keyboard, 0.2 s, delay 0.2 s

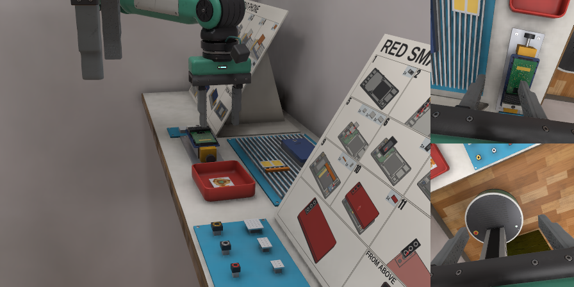R -125 99 576, 0 100 0, 2 0 -100, 110. L 8 285 959, 0 100 1, -98 0 -21, 53. Camera 356, 0 33 94, 100 0 0

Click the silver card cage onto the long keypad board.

L> d30 f4 s26
